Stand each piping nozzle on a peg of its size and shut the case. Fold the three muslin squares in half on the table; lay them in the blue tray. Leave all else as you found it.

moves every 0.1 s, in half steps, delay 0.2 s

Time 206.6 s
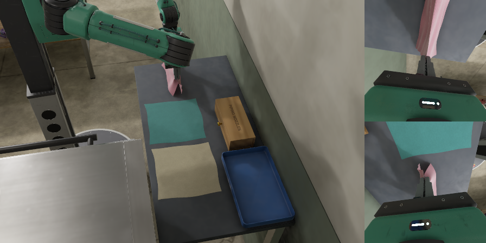C548 R493782575500600500402500482002e490679493 L483783623501600501402501482002e444675693

R500474500 L496476501
R499480498 L496480501
R497488499e504494511 L496486499
R498494501 L496492499
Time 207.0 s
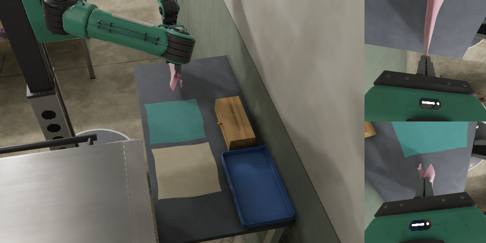C548 R494775575500600500402500482002e490676492 L483776624500600501402501482002e443672694

R498498501
hold
hold
hold
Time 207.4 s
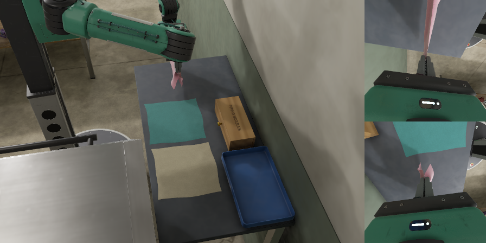C548 R494774575500600500402500482002e491674492 L483775624500600501402501482002e443671695

hold
L496502499
hold
hold
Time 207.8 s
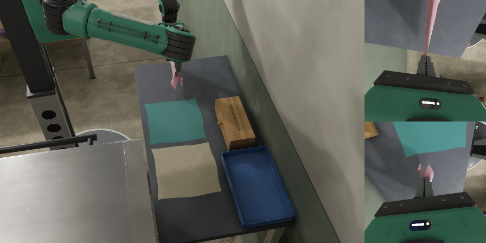C548 R494774575500600500402500482002e491674492 L483775624500600501402501482002e443671694

hold
hold
hold
hold
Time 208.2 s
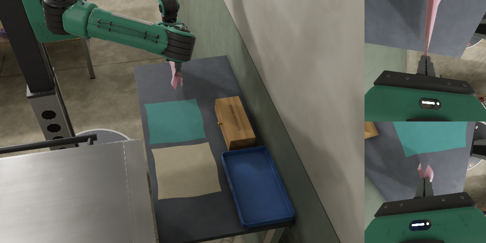C548 R494774575500600500402500482002e491674492 L483775624500600501402501482002e443671694

R497504499 L497504499
R497508499 L497508499
R500514500 L500514500
R504520501 L503520501500500500500
R506526500 L507526502
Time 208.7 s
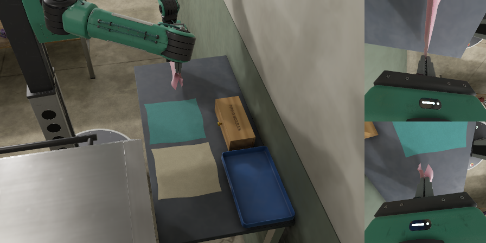C548 R494775575500600500402500482002e491675493 L483776623500600501402500482002e444672694

R511532501 L511532503
R515534501 L518534505
R522534503 L523532505
R527532504 L527528506e514526470
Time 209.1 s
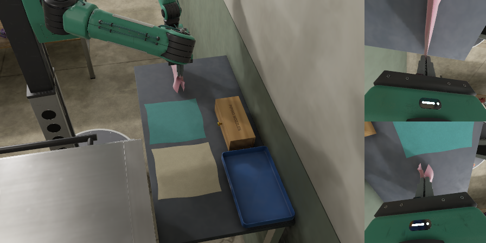C548 R498782576500600500402500482002e490679495 L487784624500600500402500482002e444677692

R528528503 L529528505
R531526505 L532526507
R531528505 L530526507
R531528505 L530526507
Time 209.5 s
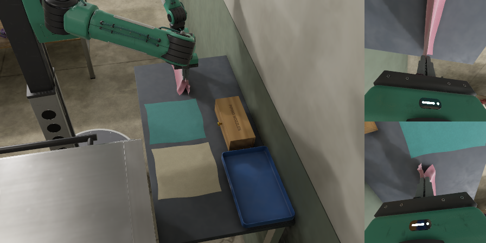C548 R504788577500600500402500482002e490683498 L494789625500600500402500482002e446681688

R531526505 L530526507
R528526503 L530526507
R528528503 L530526507
R531528505 L530526507
